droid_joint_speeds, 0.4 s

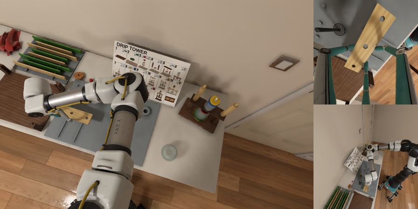R joints 67 55 -91 109 70 -76 -62, 521 -266 91, 0 0 -100, -50 87 0, 67, tips 0 -46 199, 31 20 199, -30 19 199. Torso joints 449. Base. Camera 44 -344 1001, 20 -33 -92, -69 -72 10

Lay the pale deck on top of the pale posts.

[0.11, 0.05, 0.10, 0.11, 0.13, -0.17, 0.01, 0.71, 0.000, 0.000, 0.000, 0.002, -0.001, 0.000, -0.003, -0.002, 0.000, 0.000, 0.000, 0.000, 0.000]
